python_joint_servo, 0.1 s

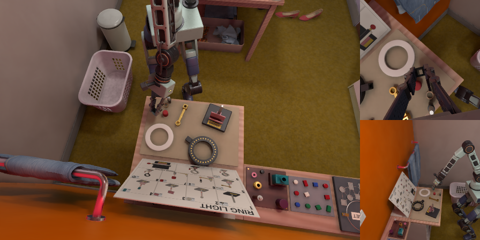R joints 11 22 2 129 -64 20 100, 469 -155 873, 28 -34 -90, -77 -64 0, 21. Torso joints 318. Base. Camera 831 -93 1648, -35 5 -94, 20 98 -2
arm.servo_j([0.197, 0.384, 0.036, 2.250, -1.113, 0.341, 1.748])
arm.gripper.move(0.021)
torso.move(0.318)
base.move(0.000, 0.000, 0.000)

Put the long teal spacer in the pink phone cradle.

arm.servo_j([0.175, 0.320, 0.132, 2.236, -0.977, 0.432, 1.650])
arm.gripper.move(0.015)
